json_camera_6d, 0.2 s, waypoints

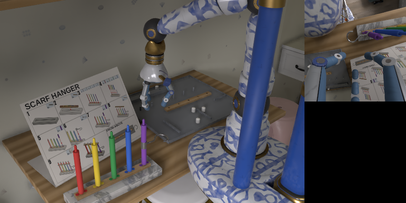R 3 2 1190, -3 88 48, -100 -5 4, 53, tips 0 -35 147, 30 17 147, -30 17 146. Base. Camera 834, 0 -87 -49
{"arm": {"position": [0.003, 0.002, 1.190], "rotation": [-0.059, 0.481, -0.875, -0.998, -0.050, 0.039], "gripper": 0.053, "thumb": [0.000, -0.035, 0.147], "index": [0.030, 0.017, 0.147], "middle": [-0.030, 0.017, 0.146]}, "base": [0.000, 0.000, 0.000]}

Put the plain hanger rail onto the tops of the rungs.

{"arm": {"position": [0.022, -0.004, 1.242], "rotation": [-0.163, 0.478, -0.863, -0.986, -0.099, 0.132], "gripper": 0.054, "thumb": [0.000, -0.035, 0.147], "index": [0.030, 0.017, 0.147], "middle": [-0.031, 0.017, 0.146]}, "base": [0.000, 0.000, 0.000]}
